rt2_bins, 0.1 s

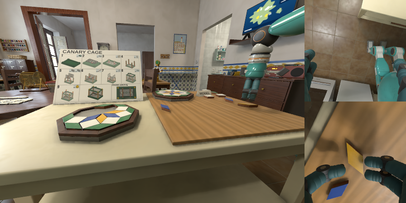R 470 -549 35, 1 1 -100, -48 88 0, 27, tips 0 -23 130, 12 21 131, -12 21 131. L 289 357 268, 0 0 -100, 0 -100 0, 126, tips 0 75 145, 12 -74 147, -12 -74 147. Base. Head -19 16. Camera 181 -30 156, 91 -31 -27, -32 -95 0

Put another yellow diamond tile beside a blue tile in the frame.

0 128 128 124 128 128 128 200 128 128 128 128 128 128 128 128 128 128 128 128 128 128 128 0 128 128 128 128 128 128 128 128 128 128 128 128 128 128
